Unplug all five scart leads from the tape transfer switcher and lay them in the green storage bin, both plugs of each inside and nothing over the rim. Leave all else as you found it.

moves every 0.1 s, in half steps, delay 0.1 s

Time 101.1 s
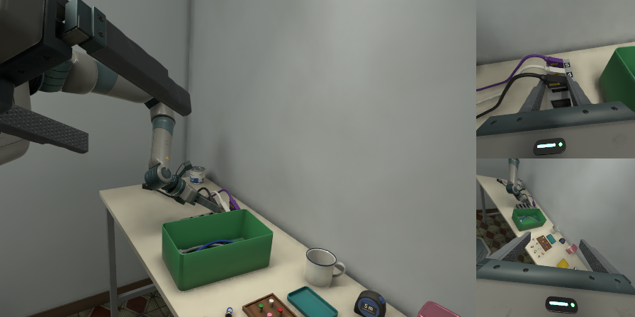C517 R474520337545547576587457475128e405563274 L488639533568557546557500418055e428543562

hold
hold
R496498499
L498496499
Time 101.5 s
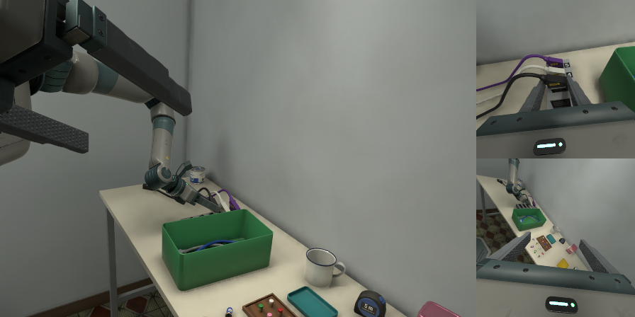C517 R474520337545547576587457475128e405563274 L488639533568557546557500418055e428543562

L499484502499498502500
L499470504499496504500
L495454507497494503500e490468515
L493444508496494505500
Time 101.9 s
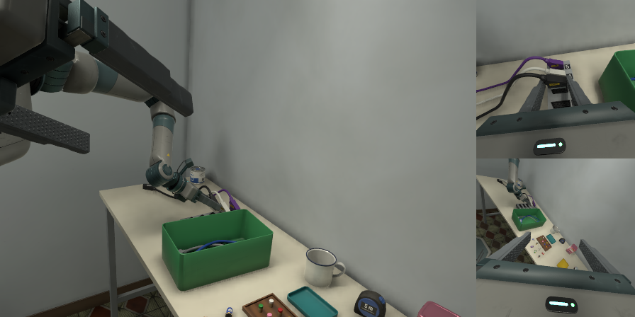C517 R475520337545547576587457475128e405563274 L488635534566559547558500419055e426540564

L493438508496494505500
L494432509496492505500
L494416510493490506500
L492398514493490508500
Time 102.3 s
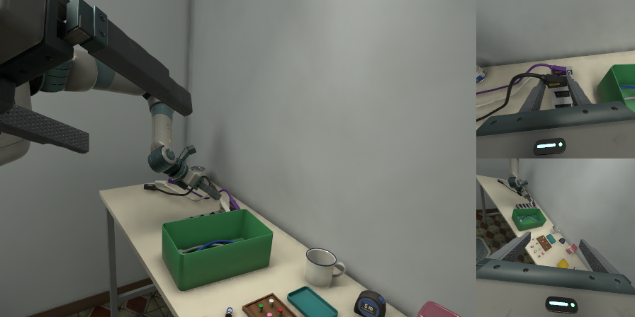C517 R474520337545547576587457475128e405563274 L487623535562562548562499422055e421533568

L492382516492488510500
L492374516492488510500
L492370514493486508500
L493368512493488508500
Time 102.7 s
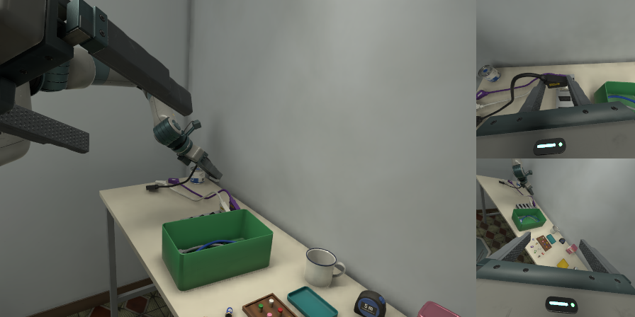C517 R474520337545547576587457475128e405563274 L486602538554568549568499426055e411524574

L493370506494488509500
L496370500494490509500
L498374488496492505500
L502376479499494504500
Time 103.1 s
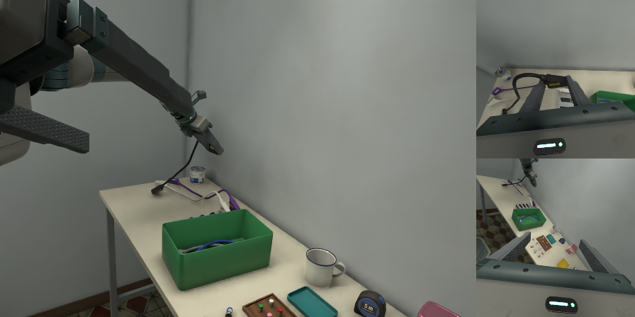C517 R475520337545547576587457475128e405563274 L486579538548573549572499431055e406519576

L504380469
L506386457e556470477
L509390445500498500500e573462468
L513394434e587456459
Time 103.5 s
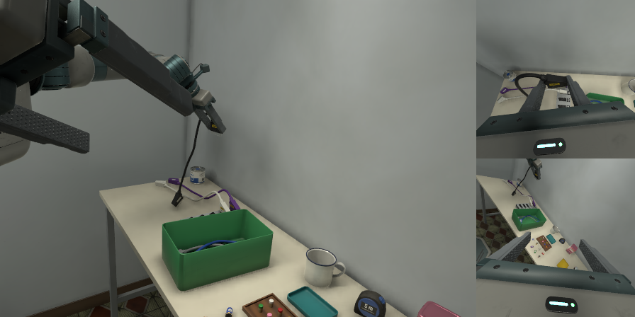C517 R475520337545548576587457475128e405563274 L487562533547574549573499432055e411516574

L514402426503500499500e594454453
L516412420505504498500e589436449
L519418413506508496500e583416442
L520420405507508494500e582396429
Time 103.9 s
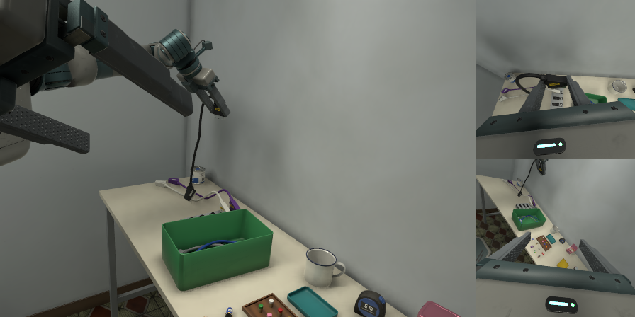C517 R475520337545548576587457475128e406563274 L490543518549572549572499430055e429504564

L522424395507508494500e583396419
L523430387506508496500e580390407
L525438383506508496500e566378397
L525442381504508495500e550366389
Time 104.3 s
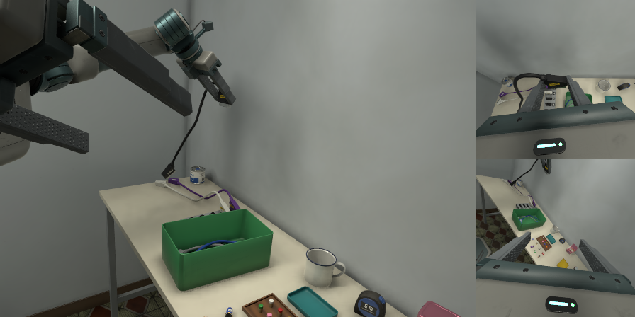C517 R474520337545548576587457475128e405563274 L494532501553569549569499427055e439489553

L523450382505508493500e536364381
L523456380505510493500e525366370
L524466378505510493500e525390366
L525474377504510495500e523406361
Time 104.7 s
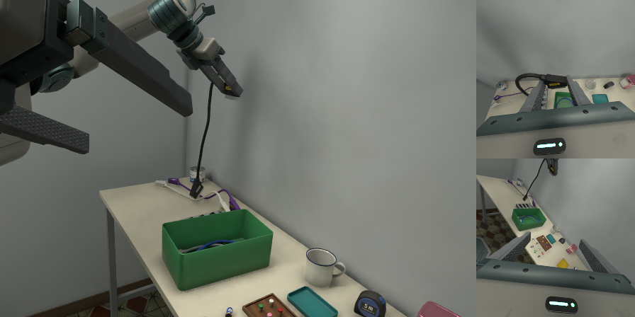C517 R474520337545547576587457475128e405563274 L499523477559565549564499424055e448460526

L526482375504508495500e527432360
L528486375504508495500e531454362
L526494379504508495500e535478372
L525498387504510495500
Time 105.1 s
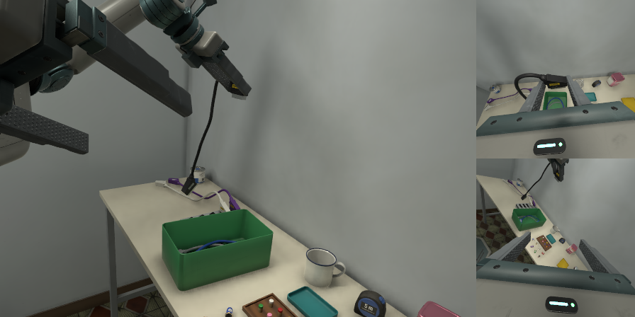C517 R475520337545547576587457475128e405563274 L505521455562562548561500421055e452450502

L520502400504508495500
L517502414502508494500
L513502428502506494500
L514502437501506496500
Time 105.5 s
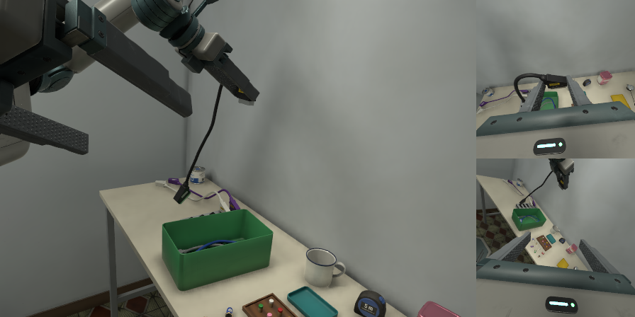C517 R474521337545547576587457475128e405563274 L508522440566559547558500419055e456450489

L510502448503504497500
L508502458
L504498474
L500498489500502500500
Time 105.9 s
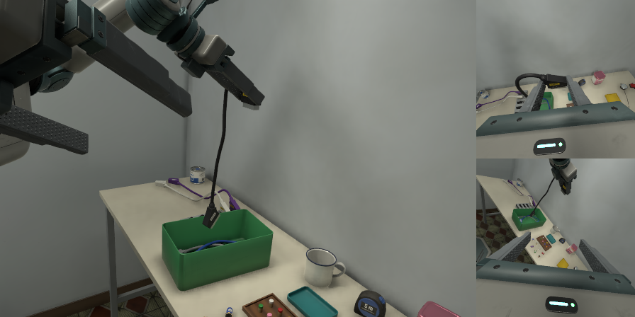C517 R474521337545547576587457475128e405563274 L510522429568557546556500417055e459452477

L498498499
hold
hold
hold
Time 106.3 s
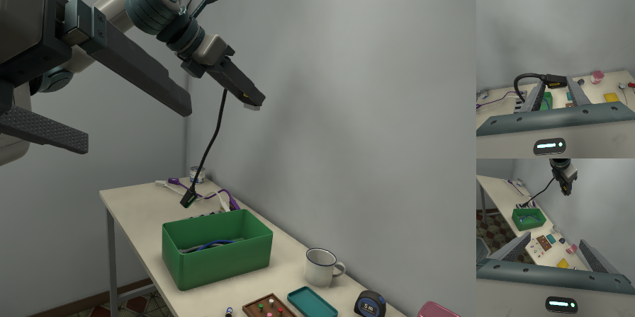C517 R474520337545547576587457475128e405563274 L510522429568557546556500417055e459452477

hold
hold
L498498506
hold
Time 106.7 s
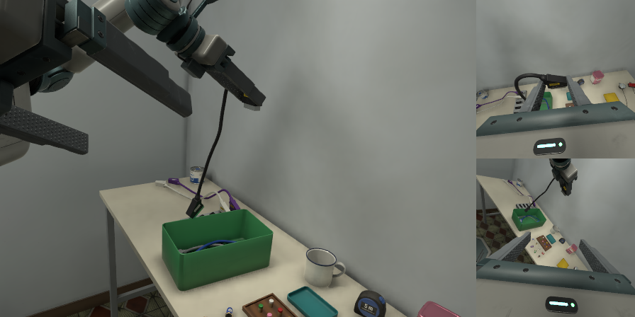C517 R474520337545547576587457475128e405563274 L510522429568557546556500417055e459452477

hold
hold
hold
hold
